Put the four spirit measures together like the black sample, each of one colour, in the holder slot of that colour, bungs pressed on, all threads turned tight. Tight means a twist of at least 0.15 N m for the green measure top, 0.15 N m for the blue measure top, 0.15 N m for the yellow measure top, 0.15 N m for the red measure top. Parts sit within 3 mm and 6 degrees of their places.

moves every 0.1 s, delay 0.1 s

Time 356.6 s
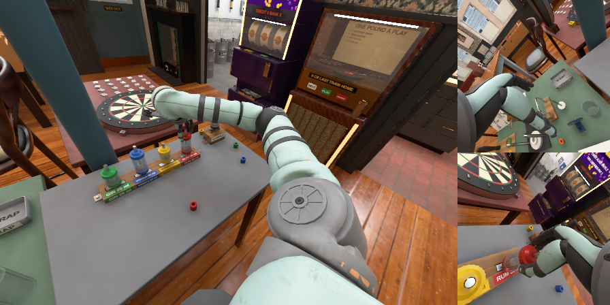C541 R470600381501600500524500597038t512512605i518563605m503562606e539561351 L380559257500600500579500439081t513510603i518411604m503410605e392531170 E448537

R501498499500469500500t500495500
R501498499499459501500t500497500
R502498499499455501500t501500500
R501498500500457501500t500501500
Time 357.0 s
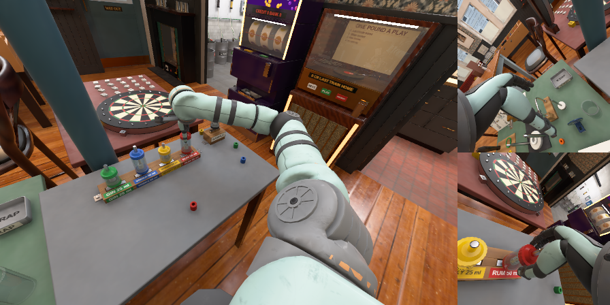C541 R470600381501600499473501596048t512508605i518568605m503569606e549563350 L380559257500600500579500439081t513510603i518411604m503410605e392531170 E448537

R501498500501473501500
Rt500501500
R500498499
R500498499500500500500
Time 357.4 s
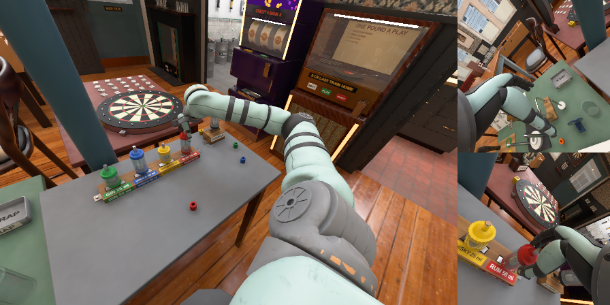C541 R470600382500600501443500582047t513509605i518568605m503569606e557562348 L380559258500600500579500439081t513510603i518411604m503410605e392531170 E448537

hold
Rt500503500i500497500m500497500
Rt500505500i500495500m500494500
R500498499499500500500t500505500
R500499499499501500500t500505500i500495500m500494500
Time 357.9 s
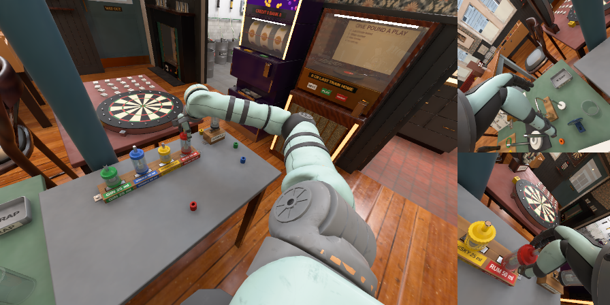C541 R470600382500600501443500582043t513511605i518566605m503567606e557562349 L380559258500600500579500439081t513510603i518411604m503410605e392531170 E448537

Rt500499500i500497500m500494500
Rt500499500i499500500m500494500
R501499499500501500500t500501500i500499500m500499500
Rt501516497i499491498m501497498
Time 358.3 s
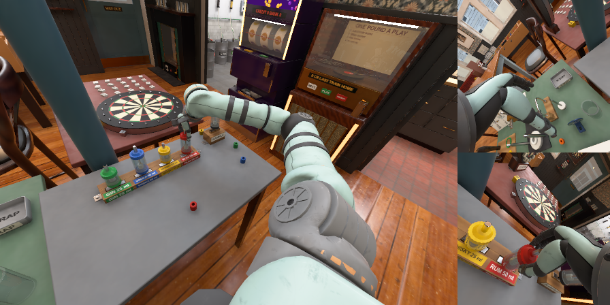C541 R470600382501600500444500583038t512511605i518563606m503560606e557562349 L380559258500600500579500439081t513510603i518411604m503410605e392531170 E448537

R500498499500501500500t502527494i500484496m501494497
R500498499500502500500t502523495i499486497
R501498499500505500500t502524494i499484496m500492497
R501498498500511500500m500491497
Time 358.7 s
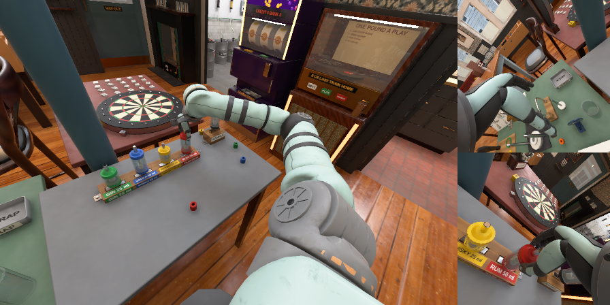C541 R470600382501600500446501584034t513515604i518562605m504560605e556562349 L380559258500600500579500439081t513510603i518411604m503410605e392531170 E448537

R501498498500517500500t502524494
R500498498500520500500
R500498499500521500500
R501498499501521500500t505527492i499483495m501490497
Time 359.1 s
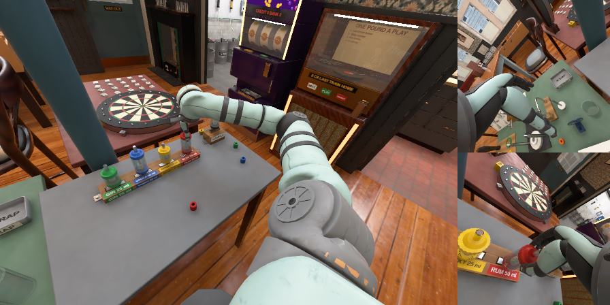C541 R470600381500600499467501594034t511515604i518562605m503560605e553562350 L380559258500600500579500439081t513510603i518411604m503410605e392531170 E448537

R501498498501521500500t506531490i499481494
R501498498500521500500t507534488i499479493m501488496
R501498499500521500500m500488496
R500498499500521499500
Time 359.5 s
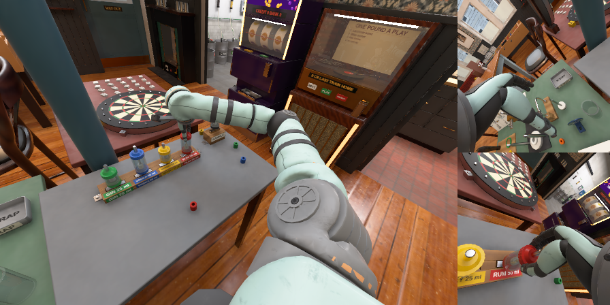C541 R470600381500600500498500600033t510515604i518561605m504561605e546562351 L380559257500600500579500439081t513510603i518411604m503410605e392531170 E448537

R500498498500521499500t508533488
R501498498500521500500
R501498499500520500500
R501498499500513500500t511533488
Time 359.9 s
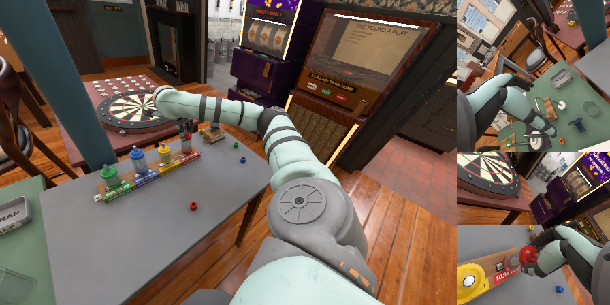C541 R470600381500600500529500596033t508516604i518561605m503561605e539561351 L380559257500600500579500439081t513510603i518411604m503410605e392531170 E448537

hold
hold
Rt513533488
hold
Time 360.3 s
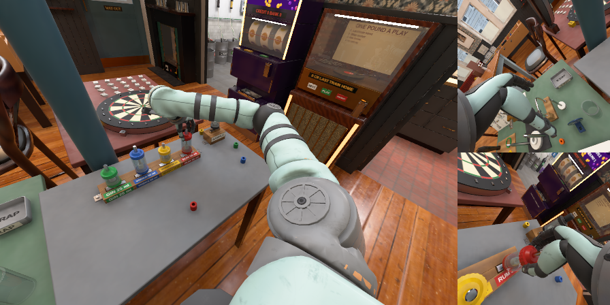C541 R471600381500600500539500592033t507516604i519561605m503561605e536559352 L381559257500600500579500439081t513510603i518411604m503410605e392531170 E448537

Rt507518496i499489497m500493498
Rt499500500i500499500m500499500
Rt499499500i500501500m500501500
Rt500499500i500502500m500502500
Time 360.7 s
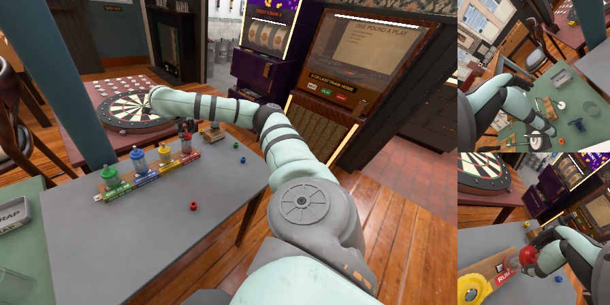C541 R471600381500600500539500592035t507514604i519561605m503562605e536559352 L381559257500600500579500439081t513510603i518411604m503410605e392531170 E448537

Rt501499500i500503500m500502500
Rt501498500i500503500m500503500
Rt503492500i499509500m500508500
Rt504494500m500506500
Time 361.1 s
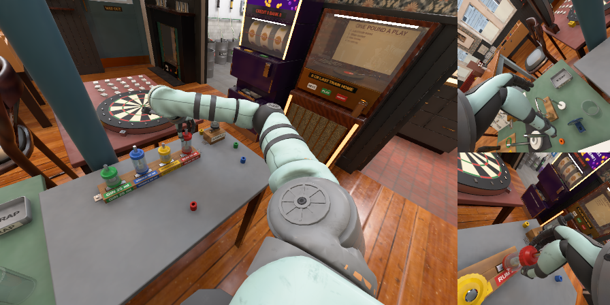C541 R470600381500600499540500592040t508512604i519564605m503565606e536559352 L380559257500600500579500439081t513510603i518411604m503410605e392531170 E448537

Rt504497500i499505500
Ri499500500
Ri500499500
Rt501501500
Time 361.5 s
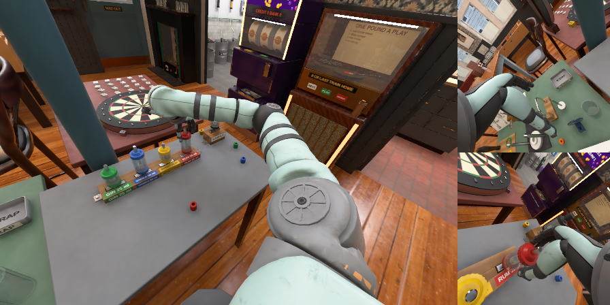C541 R470600381500600499540500592050t512508604i518570605m503570606e536559352 L380559257500600500579500439081t513510603i518411604m503410605e392531170 E448537

hold
hold
hold
hold
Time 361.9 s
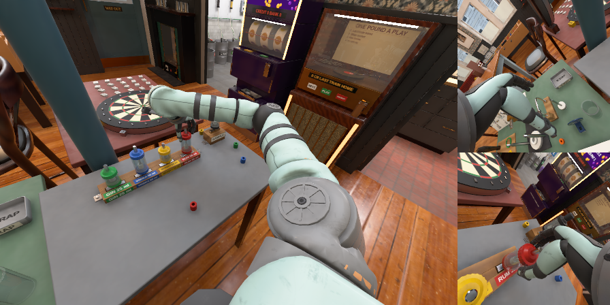C541 R470600381500600499540501592049t512508604i518570605m503570606e536559352 L380559257500600500579500439081t513510603i518411604m503410605e392531170 E448537

hold
R500490499
R500481499
R502473502e498482501
R503468506e500476500
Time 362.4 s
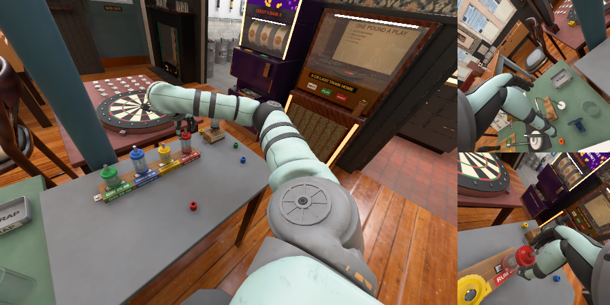C541 R470596381500600499540501592049t512508604i518570605m503570606e536557352 L380559257500600500579500439081t513510603i518411604m503410605e392531170 E448537

R504470513e498479500
R505477520500499500500
R507489528500498500500
R509499535
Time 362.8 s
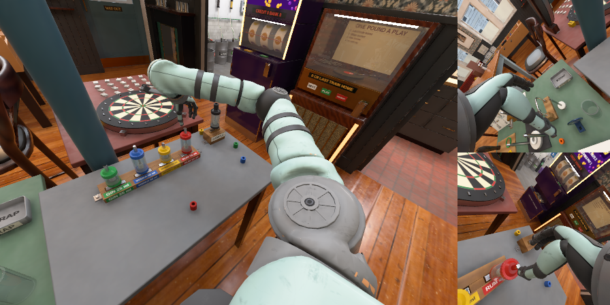C541 R472585387500600499539501592049t512508604i518570605m503570606e536549352 L381559257500600500579500439081t513510603i518411604m503410605e392531170 E448537

R510512539501498500500
R510521541
R511527540501498500500
R510531537
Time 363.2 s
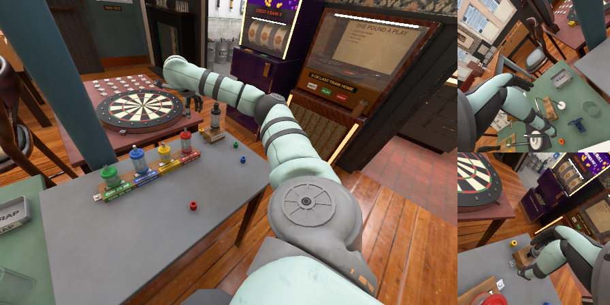C541 R476589404500600499537501593049t512508604i518570605m503570606e535554352 L381559257500600500579500439081t513510603i518411604m503410605e392531170 E448537

R509534534502498501500
R508535530
R507533522
R505530514501499500500
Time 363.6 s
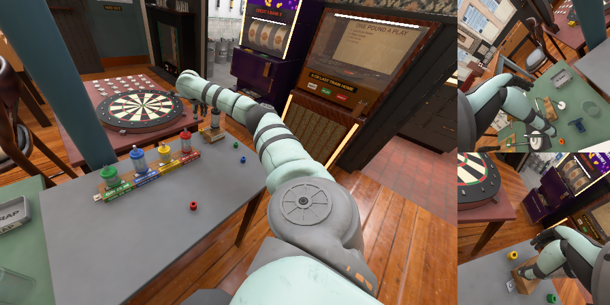C541 R479604420500600498535501594049t512508604i518570605m503570606e530561351 L381559257500600500579500439081t513510603i518411604m503410605e392531170 E448537

R502524506
R500517500
R501508498
R501502498
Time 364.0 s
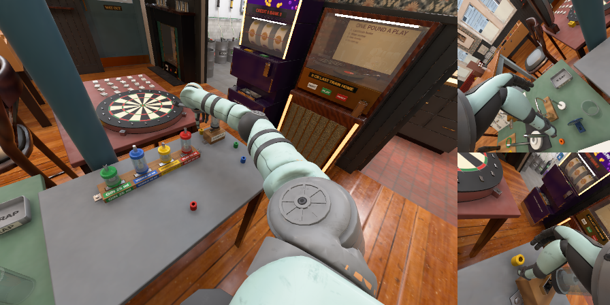C541 R480615424500600499534501594049t512508604i518570605m503570606e527566350 L381559257500600500579500439081t513510603i518411604m503410605e392531170 E448537

hold
hold
R500507498501500500500t500504500i500497500m500497499
R500515497t500506500i500495500m500495499
